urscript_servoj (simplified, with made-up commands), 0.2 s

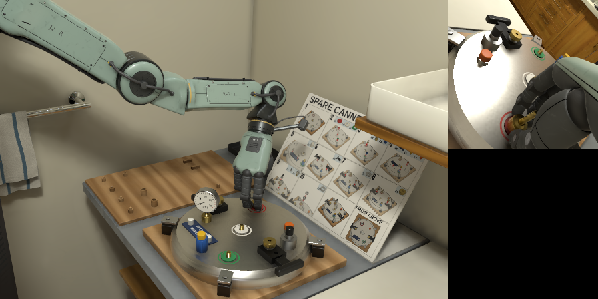R joints 57 46 37 -26 -110 133, 311 -538 77, 0 0 -100, -97 23 0, 15, tips 19 37 148, 31 74 149, 7 70 149, -13 51 67. Torso joints 725. Base. Camera -766 -605 696, 90 13 -41, 15 -99 3
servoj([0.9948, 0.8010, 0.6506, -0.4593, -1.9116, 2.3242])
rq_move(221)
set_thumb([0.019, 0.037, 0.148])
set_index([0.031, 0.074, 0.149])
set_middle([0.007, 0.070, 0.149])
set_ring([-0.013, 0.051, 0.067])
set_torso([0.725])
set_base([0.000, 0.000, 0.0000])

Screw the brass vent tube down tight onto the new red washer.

servoj([0.9969, 0.8089, 0.6356, -0.4570, -1.9042, 2.3265])
rq_move(253)
set_thumb([0.022, 0.042, 0.147])
set_index([0.030, 0.071, 0.148])
set_middle([0.007, 0.069, 0.148])
set_base([0.000, 0.000, 0.0002])
